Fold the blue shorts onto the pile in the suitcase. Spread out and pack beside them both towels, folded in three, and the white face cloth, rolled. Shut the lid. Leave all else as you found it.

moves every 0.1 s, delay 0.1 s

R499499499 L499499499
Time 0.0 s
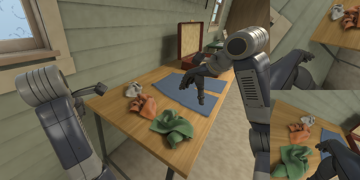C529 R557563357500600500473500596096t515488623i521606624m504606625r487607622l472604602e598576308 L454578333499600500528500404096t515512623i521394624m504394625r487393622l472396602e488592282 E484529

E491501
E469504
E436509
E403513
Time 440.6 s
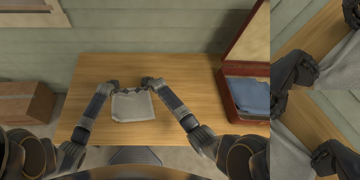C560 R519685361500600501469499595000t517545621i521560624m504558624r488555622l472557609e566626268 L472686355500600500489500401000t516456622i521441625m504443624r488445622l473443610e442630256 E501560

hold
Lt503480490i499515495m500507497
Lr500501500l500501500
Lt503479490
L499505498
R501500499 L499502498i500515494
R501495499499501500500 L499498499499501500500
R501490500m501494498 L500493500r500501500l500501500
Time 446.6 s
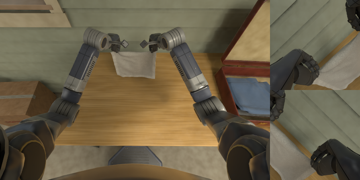C560 R526623384497599517480483597000t516545622i520560626m504557625r488552622l473554609e571612291 L477624384504599516479516404000t515455622i522442625m505444624r488448622l473446609e434614291 E501560

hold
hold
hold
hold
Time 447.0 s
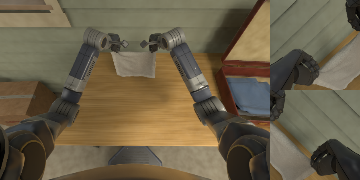C560 R526623384497599517480483597000t516545622i520560626m504557625r488552622l473554609e571612291 L477624384504599516479516404000t515455622i522442625m505444624r488448622l473446609e434614291 E501560

R500502496 L499501495
R500505494 L499503492
R500507492499500500500 L500505491
R500507491 L500505490
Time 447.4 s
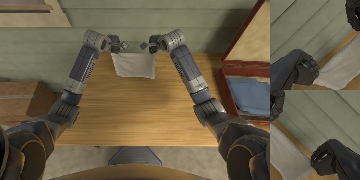C560 R526625383497599516480483597000t516545622i520560626m504557625r488552622l473554609e571613290 L477625383504599516479517404000t515455622i522442625m505444624r488448622l473446609e434615290 E501560

R501508490 L500506489500501501500
R501508490499500500500 L499507488499500501500
R500509488 L499509488
R500510487499500499500 L500509488
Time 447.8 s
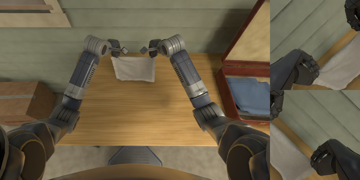C560 R526629379497599515480485597000t516545622i520560626m504557625r488552622l473554609e571615286 L477628378503599515479516404000t515455622i522442625m505444624r488448622l473446609e434618286 E501560

R500510486 L500510486
R500510486 L500510485499501501500
R500510485499500500500e502506488 L500511485
R500511484 L499511485499500500500
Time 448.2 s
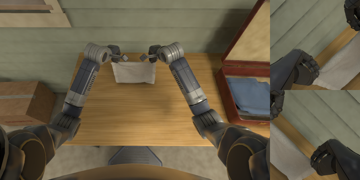C560 R526634373497599514480486597000t516545622i520560626m504557625r488552622l473554609e571619281 L477633373503599514478515404000t515455622i522442625m505444624r488448622l473446609e435621280 E501560

R501512483499500500500 L499512484
R500512483 L500512484499500500500
R500512483499500499500 L500512483
R500512482 L500513482499500501500
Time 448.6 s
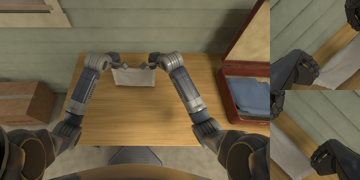C560 R526639366497599513480487597000t516545622i520560626m504557625r488552622l473554609e570623274 L477639366503599513478514403000t515455622i522442625m505444624r488448622l473446609e436625273 E501560

R500513482499500500500 L500513482498500501500
R500513482498500500500 L499513482
R500513481 L499513482499500500500
R500513481499500499500 L500514482499500500500
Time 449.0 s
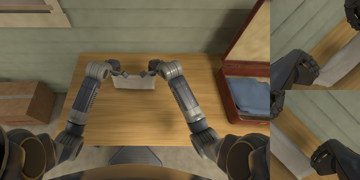C560 R526646358498599510480489597000t516545622i521559626m504557625r488552622l473554609e567627263 L477645357502599511478511403000t515455622i522442625m505444624r488448622l473446609e440629261 E501560

R501514482499501499500 L500514482499500501500
R501514482498501500500 L500514482498500501500
R500514482498500500500 L499514483
R500515483498500499500 L500515483498500500500
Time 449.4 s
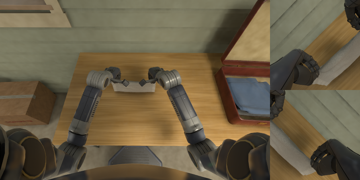C560 R526651351498600508481491598000t516545622i521559626m504557625r488552622l473554609e564629256 L477651351502600509478509403000t515455622i522442625m505444624r488448622l473446609e442630255 E501560

R500515483 L500515483
R500514483498500499500 L499514484498500501500
R500514484 L499514484
R500514485498500500500 L500514485498500501500
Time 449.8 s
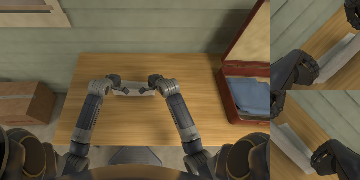C560 R526658344499600506480494598000t516545622i521559626m504557625r488552622l473554609e560630247 L477657344501600507478507403000t515455622i522442625m505444624r488448622l473446609e446631246 E501560

R501513485498500500500 L500513485
R501513485498500499500 L500513485498500500500
R500513485498500499500 L500512486498500500500
R500512486498500500500 L499512487498500501500
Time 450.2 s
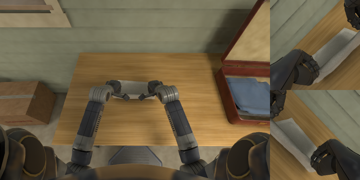C560 R526664338500600503480497598000t516545622i521559626m504557625r488552622l473554609e555630239 L477664338501600504478504402000t515455622i522442625m505444624r488448622l473446609e450630238 E501560

R500511487498500500500 L499512488498500501500
R500511489498500499500 L500511489498500500500
R501510490498500499500 L500510490498500501500
R500509491497500499500 L500509491497500501500
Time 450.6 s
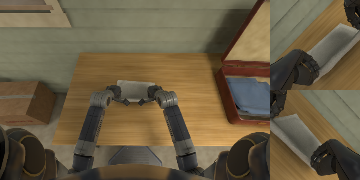C560 R526670332500600499480501598000t516545622i521559626m504557625r488552622l473554609e550630233 L476669333500600500478500402000t515455622i522442625m505444624r488448622l473446609e453629232 E501560

R500508493497500499500 L500508493496500501500
R500507494497500499500 L500507494496500501500
R500507494497500499500 L500506495497500501500
R500506495497500499500 L500506495497500500500
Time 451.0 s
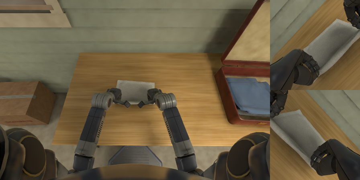C560 R526673329502600495480506598000t516545622i521559626m504557625r488552622l473554609e550629232 L476673330498600495478495403000t516455622i522442625m505444624r488448622l473446609e453629232 E501560

R500503497498500500500
hold
R501499499
hold
hold
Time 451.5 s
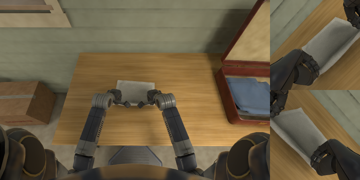C560 R525674329502600493480507598000t516545622i521559626m504557625r488552622l473554609e551630233 L477674329499600493478493403000t516455622i522442625m505444624r488448622l473446609e453629233 E501560

R500500499499500500500 L500500500499500501500
R500501500498500499500 L500501500498500501500
R500501500497500499500 L499501501498500501500
R501501500497501499500 L499501502497500501500
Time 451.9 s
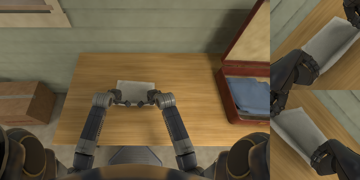C560 R525674329502600491480510598000t516545622i521559626m504557625r488552622l473554609e551630234 L477674329498600491478491403000t516455622i522442625m505444624r488448622l473446609e452629234 E501560

R501502500497501499500 L500502501497501501500
R500502500496500499500 L500502501497501501500
R500502500496500500500 L500502502496500501500
R501502500496501499500 L500502503495500501500
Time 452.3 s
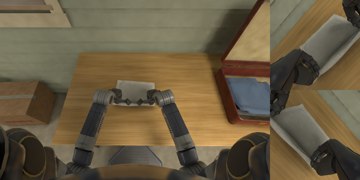C560 R525675329503599485481515597000t516545622i521559626m504557625r488552622l473554609e554630238 L476675330496599487478486404000t516455622i522442625m505444624r488448622l473446609e450630238 E501560

R500503500495501499500 L500503502495501501500
R500503501495501499500 L500503502495501501500
R500503501495501499500 L500503503495501501500
R500503500495500499500 L500502503495501501500
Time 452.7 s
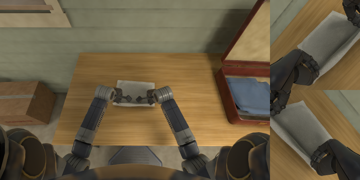C560 R526677329504597478483523596000t516544622i521559626m504556625r488552622l473554609e557631243 L477676331494598479477478405000t516455622i522442625m505444624r488448622l473446609e447631244 E501560

R500503500495500499500 L500503503495500501500
R501503501495501499500 L500504503495500501500m500507497
R501503502494501499500e512498519 L500503503495501501500
R501504502494500499500 L501503504494501501500e489497521
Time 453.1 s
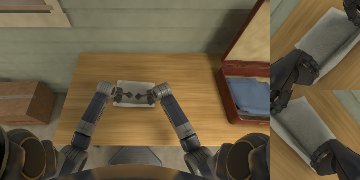C560 R526678329505595470484530594000t516544622i521559626m504556625r488552622l473554609e561630249 L477678333492596471477470407000t516455622i522442625m504444624r488448622l473446609e444630252 E501560

R501504502494500499500 L501503504494500502500
R500503502494501499500 L500503505495500502500m500507497
R501503503494501499500 L500503505495501501500
R501502505495501499500 L500502506495501501500
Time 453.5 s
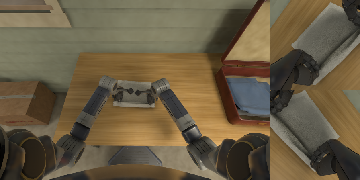C560 R526680330507592461485539591000t516544622i521559626m504556625r488552622l473554609e565629257 L477680335490592463477462410000t516455622i522442625m504444624r488448622l473446609e440629260 E501560

R501502506495501499500 L500502506494501501500
R501502507495501499500 L500502507495501501500
R501502508495501499500 L501501507495501501500
R500502508495500499500 L501501508495500502500
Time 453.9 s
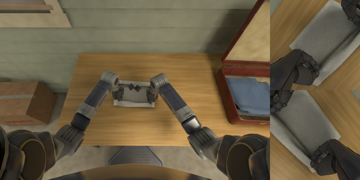C560 R526681334507588453487547587000t516544622i521559626m504556625r488552622l473554609e567626268 L477681338487588455476453415000t516455622i522442625m504444624r488448622l473446609e438626271 E501560

R501502509495500500500 L500501509496500502500
R501501510496500500500 L500501510496500501500
R501500510496500499500 L501501510496500501500
R501501510496500499500 L501500510497500501500
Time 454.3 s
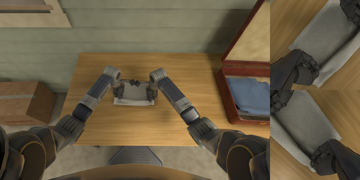C560 R526682337508585448488553584000t516544622i521559626m504556624r488552622l473554609e567623274 L477681341485585450478447418000t516454622i522442625m504444624r488448622l473446609e439623278 E501560

R501501510497500500500 L500500510497500500500
R500500509498500500500 L500500509498500500500
R501500507498500499500 L501500507498500501500
R501500506 L501499506
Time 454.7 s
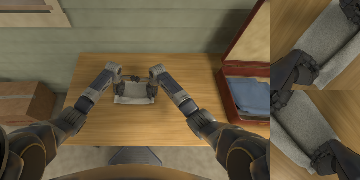C560 R527682342509582443488558581000t516544622i521559626m504556624r488552622l473554609e565619283 L478682346484582445479443421000t516454622i522442625m504444624r488448622l473446609e440619286 E501560

L500499503
R500499500
hold
R500499499500500500500
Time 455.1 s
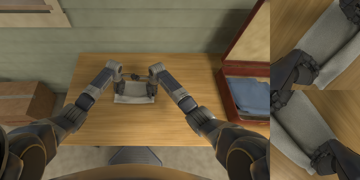C560 R527682343509582443488558581000t516544622i521558626m504556624r488552622l473554609e565619284 L478682347484582445479443421000t517451620i521443625m504445624r488448622l473446609e441618287 E501560

Lt502486493
hold
Lt500510506i500502501m500500502r500504500l500505500
Lt500508505m500501502r500505500
Li499506500m500503501
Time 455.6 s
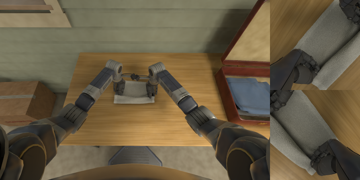C560 R527682343509582443488558581000t516544622i520558626m504556624r488552622l473554609e565618284 L478682347484582445479443421000t515448620i522443626m504447624r488449622l472447610e441618287 E501560

Lt500502502i499508499m500504500
Li499509498m500505500
Lt500500501m500501500
Lt501490496i499513496m501504498
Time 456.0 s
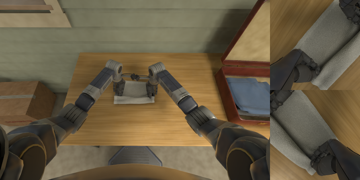C560 R527682343509582443488558581000t516544622i520558626m504556624r488552622l473554609e565618284 L478682347484582445479443421000t515453624i522445627m504451626r488453622l473451610e441618287 E501560

Lt503478490i498519493m501507496
Lt504474486i497522491m501509495
Lt504475487m501509495
Li495518492m501509495
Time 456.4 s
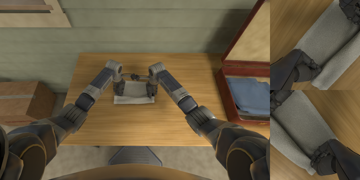C560 R527682343509582443488558581000t516544622i520558626m504556624r488552622l473554609e565618284 L478682347484582445479443421000t514450623i523449626m504451626r488453622l473451610e441618287 E501560

hold
hold
Lt505476488
Li497518492
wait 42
R500500499501500501500t502521490i500484494 L500500499500500499500t505478489i498516493m502508496r500499500l500499500
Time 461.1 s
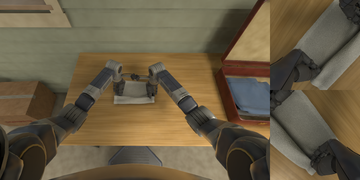C560 R527682343509582443488558581000t516544622i520558626m504556624r488552622l473554609e565618284 L478682347484582445479443421000t513450623i522449626m503451626r488453622l473451610e441618287 E501560

R500500499501499501500t501511495i500489496m500497498r500503500l500503500 L500500500501500499500t504489495i499508497m502504497r500497500l500497500
R501499499502499500500t499498500i500496499m500501500r500506500l500506500 L499499500502499499500t503508501i500497500m501493501r500494499l499493500
R501499500502499500500t498490502i499501500m500504501r500508500l500508500 Lt503510501i501499499m500497499r500494500l500495500
R501500500501499501500t498489502m500504501 L499499500501499500500t502514502i499498498m500491500r500493500l500490500
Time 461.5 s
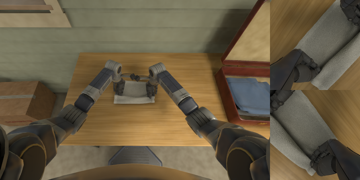C560 R527682343509583445487556582000t516542623i521558626m504557624r488556622l473558609e565619283 L477682347486583446478445420000t514451622i522446626m504449625r488449621l472446609e440619286 E501560

R501499500501499501500t498490502i500503500m500504501r500504500l500504500 L500499501501499499500t501511502i499498499m500496500r500496501l500496500
R501499501503500500500t500496500 L500499501502500499500t501512502i500494500m501493500r500493500l500494500
R501499502504500500500r500502500 L499499501504500499500t500506501r500495500
R501498503504500501500l500501500 L498498502504500499500t500505500i500495500m500496500r500495500l500496500
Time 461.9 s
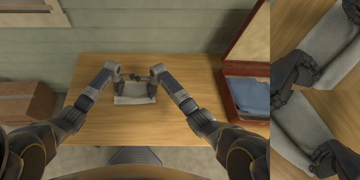C560 R527682344509585448486553584014t515532624i521561626m504561625r488561622l473563609e566620281 L477681348487585449478448418009t515465624i521441625m504441625r488440621l473438609e440620285 E501560

R501498504504500501500i500501500m500501500l500501500 L498498504504500499500i500497500m500497500l500497500
R501498504504500501500 L498498505504500499500
R502497504504500501500i500501500m500501500r500501500l500501500 L499498504504500499500t500502500i500499500r500499500
R502497504504500501500 L499497504505500499500
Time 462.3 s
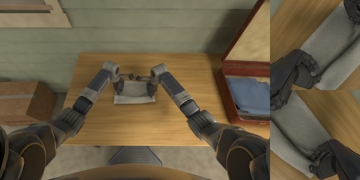C560 R528682347507588453485548586015t515532624i521562626m504562625r488562622l473564609e567620280 L477681351489588454478452415014t515468624i521438625m504438625r488438622l473436609e439620284 E501560

R501497504505500501500t500499501i500501500m500501500r500501500l500501500 L498496504505500499500i500499500m500499500r500499500l500499500
R501496504506500501500 L498495504506500499500
R502495504507500501500t500499500i500501500m500501500r500501500l500501500e505501496 L498495504506500499500i500499500r500499500
R502494503507500501500e505502495 L498495503506500499500
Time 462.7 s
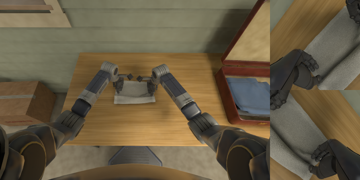C560 R528680349506591460484541590017t515531625i521563626m504563625r488563622l472565609e567621278 L476680353490592461477460411017t515469624i521438625m504437625r488437622l473435610e438621281 E501560

R503494502506500501500t500498500i500501500m500502500r500502500l500502500 L498494502506500498500t500502500i500498500m500499500r500498500l500499500
R503492499508499501500i500501500r500501500l500501500 L497492499508500498500
R503490497510497502500t500498500i500502500m500502500r500502500l500502500 L497490497510501497500m500498500r500498500l500498500
R504488495511496503500r500501500l500501500 L496488495511501497500i500499500
